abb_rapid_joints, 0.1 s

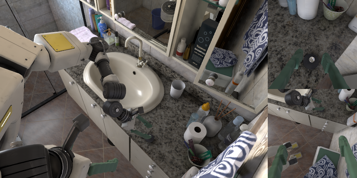R joints 151 25 -79 120 -71 25 -56, 428 -10 1272, 14 41 -90, 97 -25 4, 124. L joints 81 51 -77 121 -43 -62 -61, 600 257 897, 71 -5 -70, -6 -100 0, 46. Torso joints 463. Camera 553 -154 1770, -5 62 -79, 99 10 2
T_ROB_R: MoveAbsJ [150.6,24.8,-78.6,120.0,-70.8,25.1,-56.1], vmax, fine, tool0;
T_ROB_R: g_MoveTo 124.0;
T_ROB_L: MoveAbsJ [80.6,51.4,-77.1,120.6,-43.0,-61.6,-60.8], vmax, fine, tool0;
T_ROB_L: g_MoveTo 46.3;
Set_torso [462.5];

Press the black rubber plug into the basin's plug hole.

T_ROB_R: MoveAbsJ [150.5,24.8,-78.6,120.0,-70.8,25.1,-56.1], vmax, fine, tool0;
T_ROB_L: MoveAbsJ [80.6,50.7,-77.0,120.4,-43.2,-61.8,-60.5], vmax, fine, tool0;
